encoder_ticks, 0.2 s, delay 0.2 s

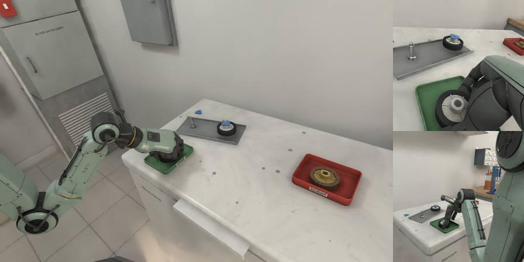R joints 49 1 133 6 -92 26, 433 -315 25, 35 13 -93, 41 -91 3, 46, tips 19 11 149, 19 100 149, 8 52 87, -14 49 77. Torso joints 556. Camera -93 -689 547, 74 35 -58, 34 -93 -13
2610,2064,3566,2121,1005,2344,46,19,11,149,19,100,149,8,52,87,-14,49,77,556

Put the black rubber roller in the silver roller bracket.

2608,2080,3580,2118,976,2351,31,20,24,149,20,89,147,8,52,81,-14,49,72,556
